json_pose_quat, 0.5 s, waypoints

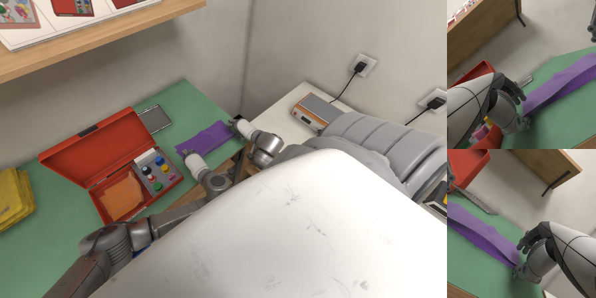R 455 -395 28, 53 0 -85, 85 1 53, 36, tips 15 26 134, 26 79 136, 7 78 136, -11 44 71. L 452 -156 27, 53 1 -85, -85 -1 -53, 36, tips 15 -26 133, 26 -79 136, 7 -79 135, -11 -43 71. Base. Head -40 60. Camera 104 -44 711, 39 -32 -86, -64 -77 0
{"right": {"position": [0.455, -0.395, 0.028], "rotation": [0.196, 0.676, 0.683, 0.196], "gripper": 0.036, "thumb": [0.015, 0.026, 0.134], "index": [0.026, 0.079, 0.136], "middle": [0.007, 0.078, 0.136], "ring": [-0.011, 0.044, 0.071]}, "left": {"position": [0.452, -0.156, 0.027], "rotation": [0.195, -0.684, 0.676, -0.192], "gripper": 0.036, "thumb": [0.015, -0.026, 0.133], "index": [0.026, -0.079, 0.136], "middle": [0.007, -0.079, 0.135], "ring": [-0.011, -0.043, 0.071]}, "base": [0.000, 0.000, 0.000], "head": [-0.695, 1.040]}

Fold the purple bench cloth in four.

{"right": {"position": [0.445, -0.395, 0.053], "rotation": [0.170, 0.658, 0.711, 0.179], "gripper": 0.050, "thumb": [0.013, 0.015, 0.135], "middle": [0.007, 0.079, 0.135], "ring": [-0.011, 0.043, 0.071]}, "left": {"position": [0.441, -0.156, 0.053], "rotation": [0.173, -0.666, 0.704, -0.175], "gripper": 0.049, "thumb": [0.013, -0.016, 0.135], "index": [0.026, -0.080, 0.135]}, "base": [0.000, 0.000, -0.001]}
